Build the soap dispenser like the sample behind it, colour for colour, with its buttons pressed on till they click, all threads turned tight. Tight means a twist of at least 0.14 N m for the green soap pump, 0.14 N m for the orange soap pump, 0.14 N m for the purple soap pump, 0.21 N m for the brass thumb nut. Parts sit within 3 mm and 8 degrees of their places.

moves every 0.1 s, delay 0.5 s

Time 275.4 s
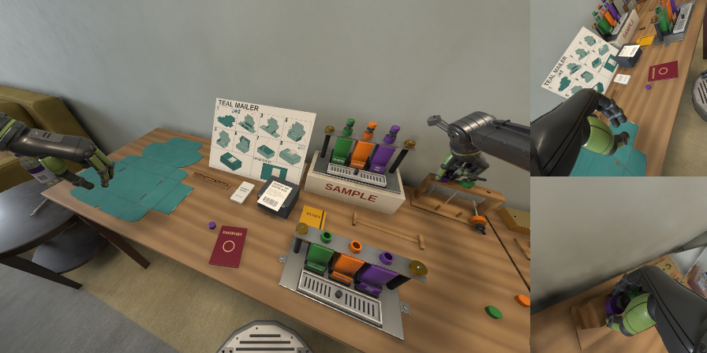C544 R654603358501600500598499519027t515524625i524566626m506567626r490541566l479539559e620543277 L401573323500600501412501453014t515468624i523439626m507439625r490460566l479461559e367552246 E500543

R500490499i498485495m500487495r500500497
R500481499t502527491l501501498
R500473499r500500497l500500498
R500467498
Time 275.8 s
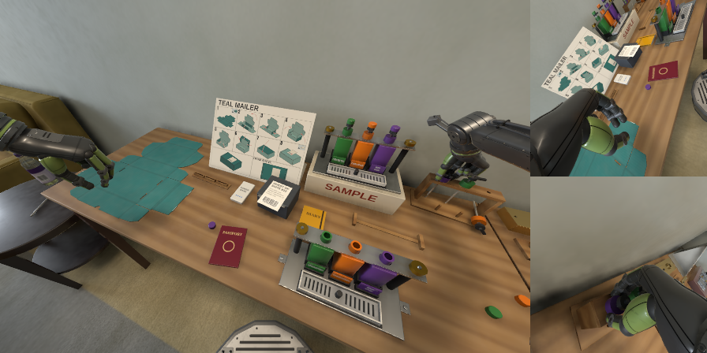C544 R654603358501600500598499519024t515525624i524564625m506565625r490541565l479539559e619543277 L400573323500600501412501453014t515468624i523439626m507439625r490460566l479461559e367552246 E500543

R500464499t503528490r500500497l500500498
R500464499
R500465499r499501498l500501498
R500463499
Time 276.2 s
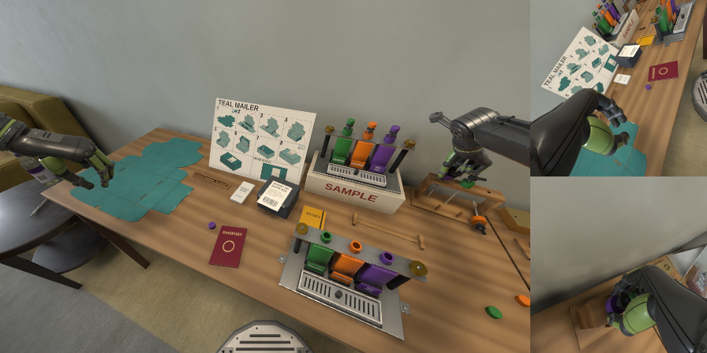C544 R654600358501600500598499519023t515527624i524564625m506565625r490541562l479540556e619541277 L400573323500600501412500453014t515468624i523439626m507439625r490460566l479461559e367552246 E500543

R500457499e491482504
R500454499r500501499l500501499e488480506
R499462499
R499476499
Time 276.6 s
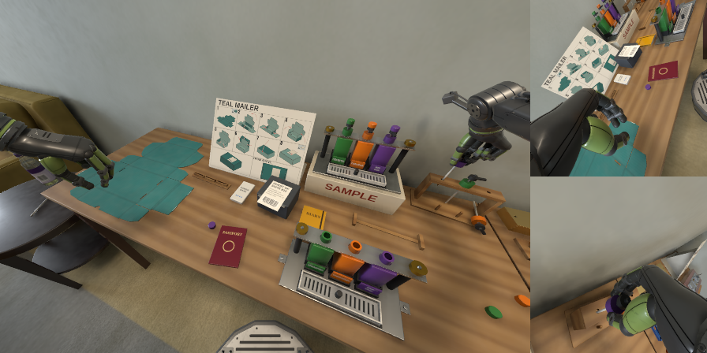C544 R654586358501600500598499519023t515526624i524564625m506565625r491540559l479540553e619537276 L400573323500600501412501453014t515468624i523439626m507439625r490460566l479461559e367552246 E500543

R500488499r500501499
hold
hold
hold
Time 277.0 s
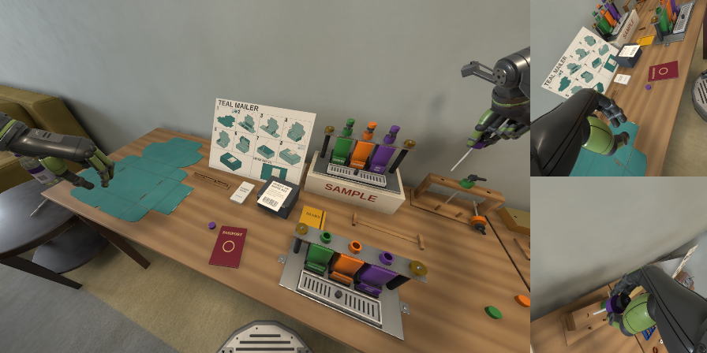C544 R654566358500600500598500519023t515527624i524564625m506565625r490541557l478541552e615530278 L400573323500600501412501453014t515468624i523439626m507439625r490460566l479461559e367552246 E500543

R500499499
hold
B499498496
B495493484
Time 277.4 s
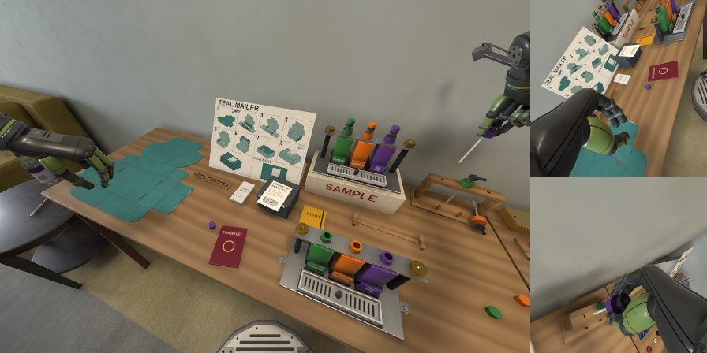C544 R654560358500600500598500519023t515527624i524564625m506565625r490542556l478542551e613527279 L400573323500600501412501453014t515468624i523439626m507439625r490460566l479461559e367552246 E500543

B489485468
B483477453
B479472442
B476469435
B475468433
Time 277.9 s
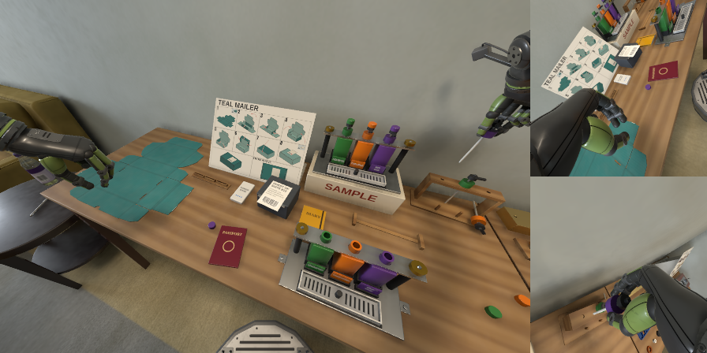C544 R654560358501600500598499519023t515527624i524564625m506565625r490543556l478542551e614528279 L401573323500600501412501453014t515468624i523439626m507439625r490460566l479461559e367552246 E500543

B476469435
B479473442
B483478453
B488484467
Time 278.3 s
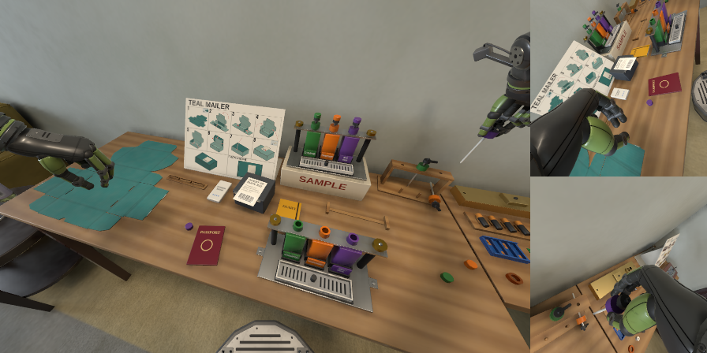C544 R655560357501600499598499519023t515527624i524564625m506565625r490543556l478542551e618528274 L401573322500600501412501453014t515468624i523439626m507439625r490460566l479461559e370552247 E500543

B494492482
hold
hold
hold
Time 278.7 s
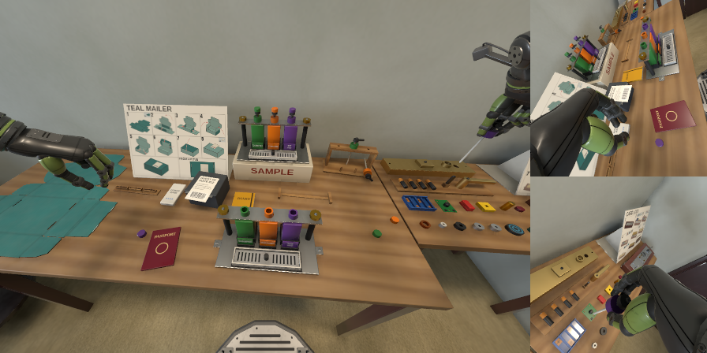C543 R654560358500600500598500519023t515527624i524564625m506565625r490543556l478542551e612528279 L400573323500600501411500453014t515468624i523439626m507439625r490460566l479461559e366552246 E500543

hold
hold
hold
hold
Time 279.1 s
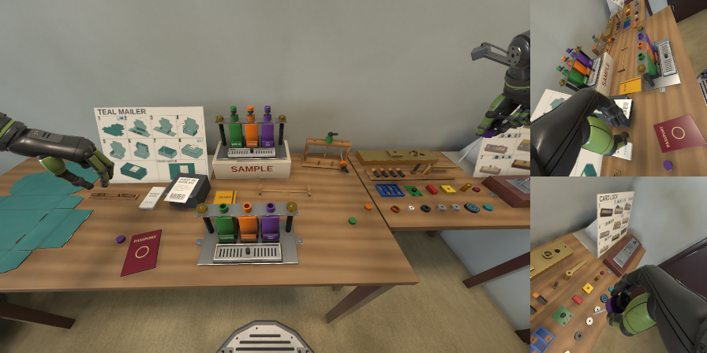C543 R653560358500600500598500519023t515527624i524564625m506565625r490543556l478542551e612527280 L400573323500600501411500453014t515468624i523439626m507439625r490460566l479461559e366552247 E500543

hold
R498498499
R494494497500496500500
R488490496500491500500
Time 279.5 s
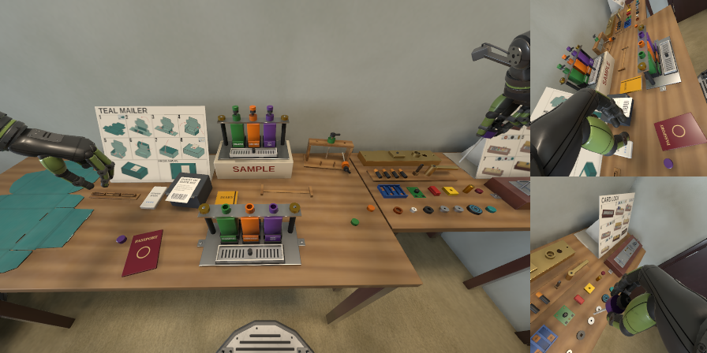C544 R654560358501600500598499519023t515527624i524564625m506565625r490543556l478542551e613528279 L401573323500600501411501453014t515468624i523439626m507439625r490460566l479461559e367552246 E500543

R478489493500483500500
R467491490500476500500
R461493489500472500500
R459496489500470501500
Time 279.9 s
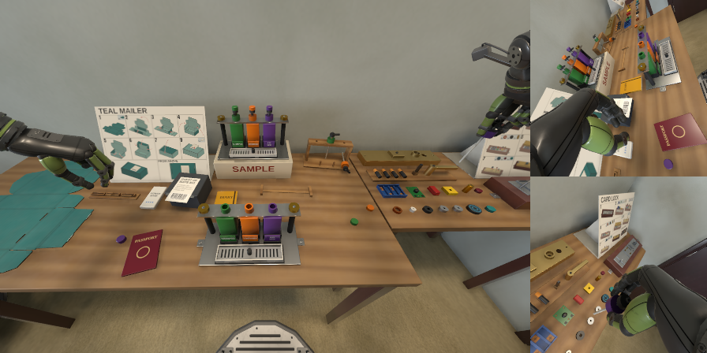C544 R654560358501600500598499519023t515527624i524564625m506565625r490543556l478542551e613527279 L400573323500600501412501453014t515468624i523439626m507439625r490460566l479461559e367552246 E500543

R458498490500470501500e513506478
R458498490500470501500
R457499489500469501500t504527491i497485495
R458500489500469501500
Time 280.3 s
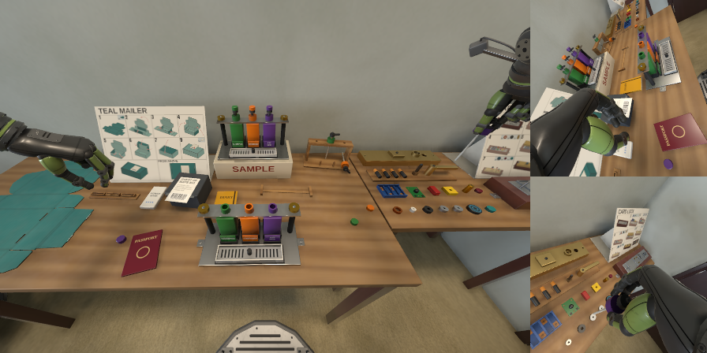C544 R644557356501600500591499542023t515527624i524564625m506565625r490543556l478542551e619527270 L400573323500600501412501453014t515468624i523439626m507439625r490460566l479461559e367552246 E500543

R458500489500470500500
R458501490500470500500
R458501490499470501500e502502495
R458501490499469501500e500499498
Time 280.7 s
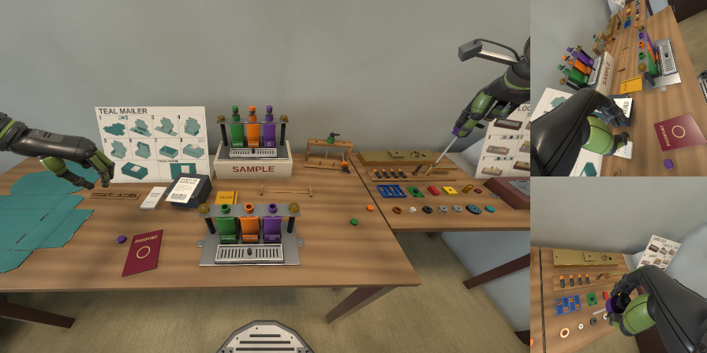C544 R626556352501600500563499578023t515527624i524564625m506565625r490543556l478542551e625531261 L400573323500600501412501453014t515468624i523439626m507439625r490460566l479461559e367552246 E500543

R458500490500469501500
R458501490500470501500
R458501490500470501500
R458501490500470501500
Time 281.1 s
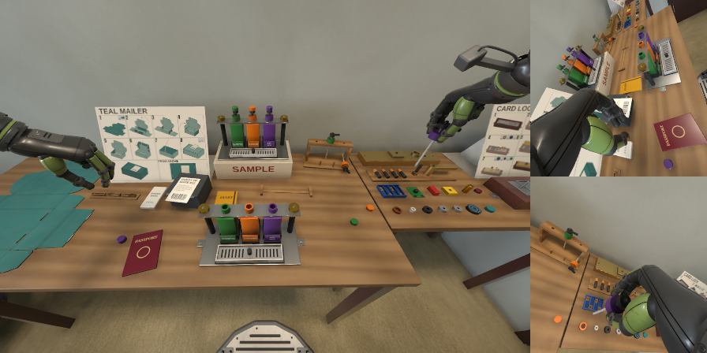C544 R607556348501600501522499598023t516526624i524564625m506565625r490543556l478542551e628534257 L400573323500600501412501453014t515468624i523439626m507439625r490460566l479461559e367552246 E500543

R458501489500470500500
R459501489500470500500e493495514
R459501490500470501500t502528490m500488495e491493516
R459502490499470501500e488493520
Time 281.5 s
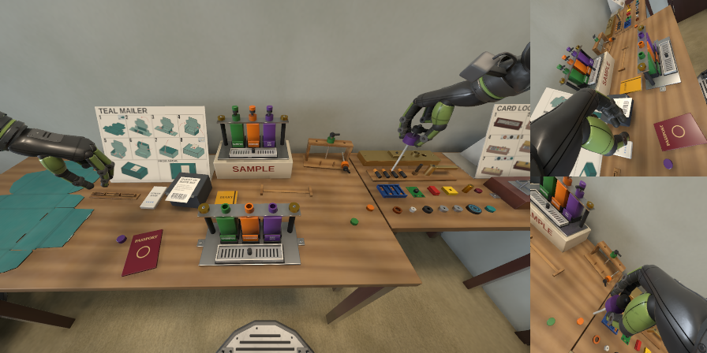C544 R588557344501600501475500597023t516526624i524564625m506565625r490543556l478542551e628534257 L400573323500600501412501453014t515468624i523439626m507439625r490460566l479461559e367552246 E500543

R458501489500470500500
R458501489500470500500
R459501489500470501500
R459502490500470501500
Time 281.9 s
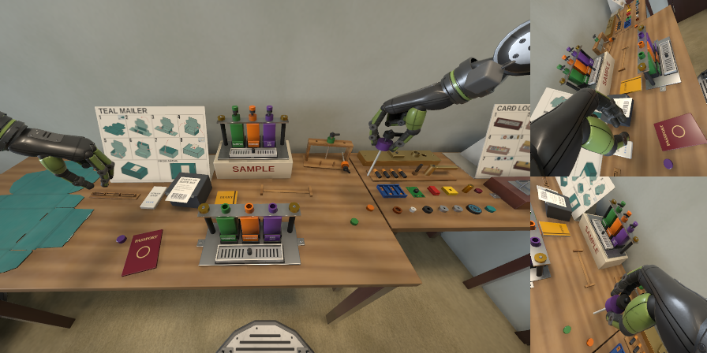C544 R570557339501600501435500576023t516526624i524564625m506565625r490543556l478542551e625533262 L401573323500600501412501453014t515468624i523439626m507439625r490460566l479461559e367552246 E500543

R459503489500470500500e474494530
R459503489500470500500
R459503489500470500500
R459504489500470501500
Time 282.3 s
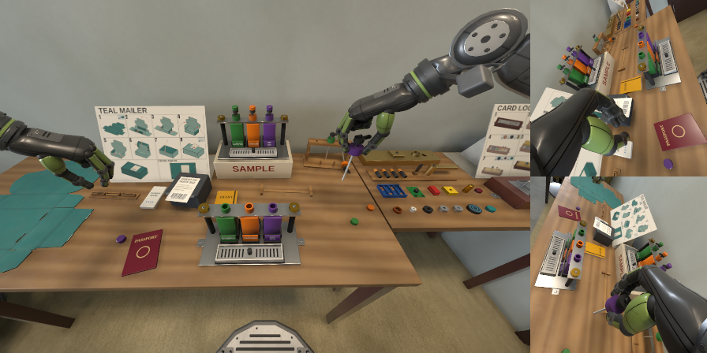C544 R553558336501600501410500544023t516526624i524564625m506565625r490543556l478542551e619530272 L401573323500600501411501453014t515468624i523439626m507439625r490460566l479461559e367552246 E500543

R459505489500470501500e460501530
R461507490500471500500e458501527
R466509491500475500500e461504523
R473511492500480500500e468505517
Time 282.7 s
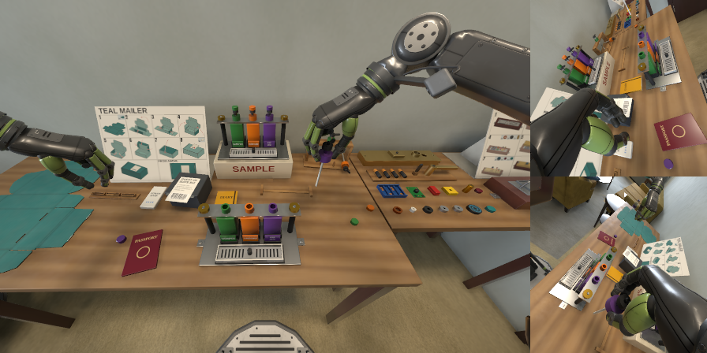C544 R532560331500600501400500493023t516526624i524564625m506565625r490543556l478542551e608529286 L401573323500600501412501453014t515468624i523439626m507439625r490460566l479461559e367552246 E500543

R485512495500488501500e481506510
R496512497
R502507499500499500500t501528490
R502501499
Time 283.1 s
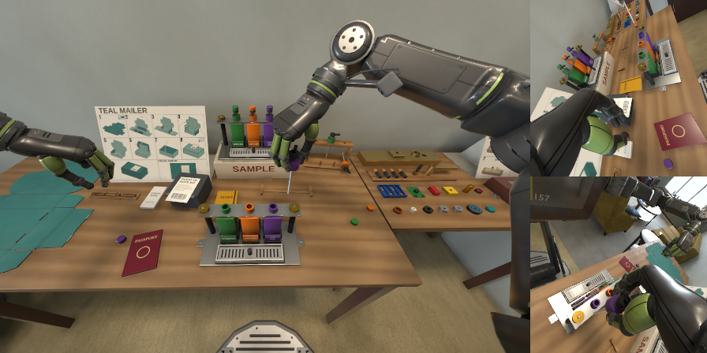C544 R514562327500600500413500450023t516526624i524564625m506565625r490543556l478542551e592529299 L401573323500600501412501453014t515468624i523439626m507439625r490460566l479461559e367552246 E500543

hold
hold
R501503498500501500500
R501506497499501500500
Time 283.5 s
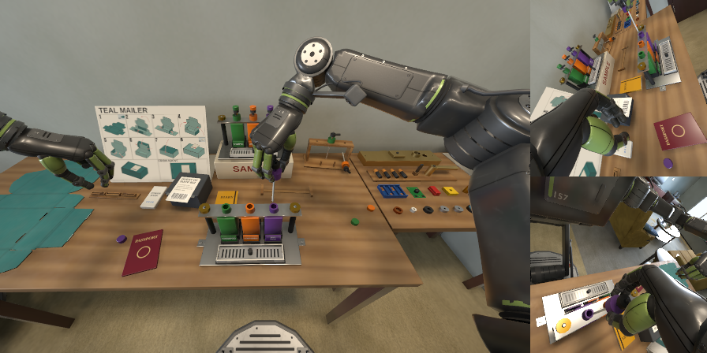C544 R506568325499600500425500434023t516526624i524564625m506565625r490543556l478542551e584532303 L401573323500600501412501453014t515468624i523439626m507439625r490460566l479461559e368552246 E500543

R502507497
R502506498
R501508498
R501512499
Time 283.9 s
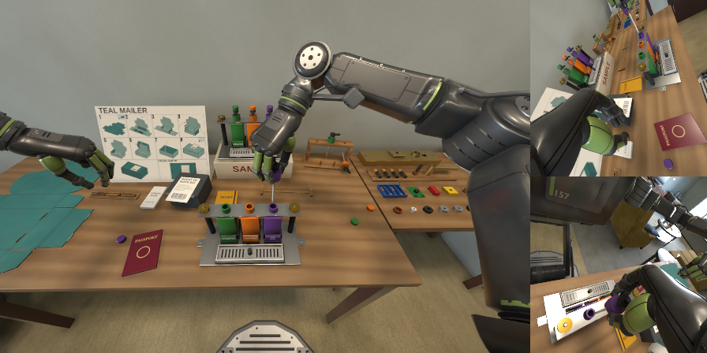C544 R506568325500600500426500433023t514527624i524564625m506565625r490543556l478542551e583532304 L401573323500600501411501453014t515468624i523439626m507439625r490460566l479461559e367552246 E500543

R501520499
R501527499e502510502
R501532499e502512502
R501532499e502514502
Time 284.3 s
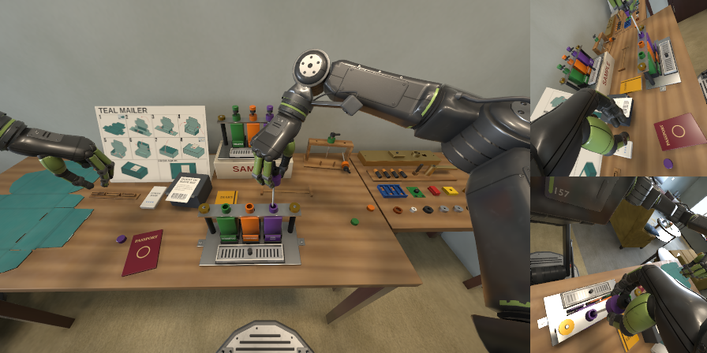C544 R506572324500600499425499434023t514527624i524564625m506565625r490543556l478542551e584534304 L401573323500600501412501453014t515468624i523439626m507439625r490460566l479461559e367552246 E500543

R501527499
R501520499t504528490
R501510499
R501503499
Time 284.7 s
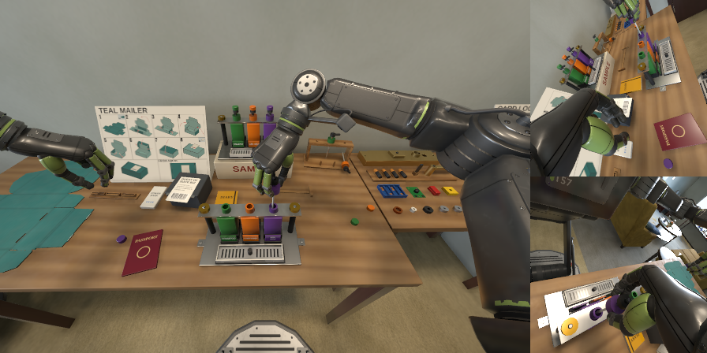C544 R506579324500600499425499434023t514527624i524564625m506565625r490543556l478542551e585538305 L401573323500600501412501453014t515468624i523439626m507439625r490460566l479461559e367552246 E500543

R501499499
hold
hold
hold
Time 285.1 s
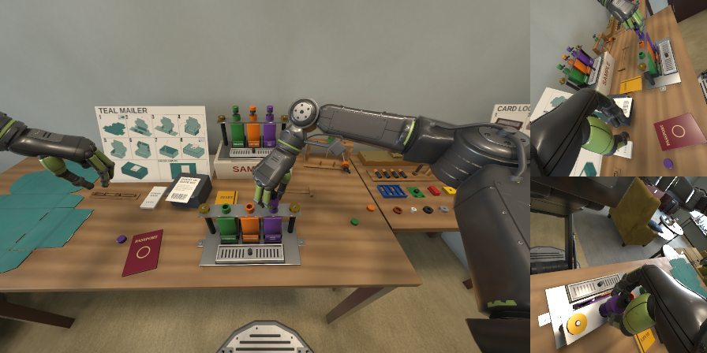C544 R506593324500600499425499434023t514527624i524564625m506565625r490543556l478542551e586544305 L401573323500600501412501453014t515468624i523439626m507439625r490460566l479461559e367552246 E500543

R502498499
R503498499
hold
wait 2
R500501499500500499500
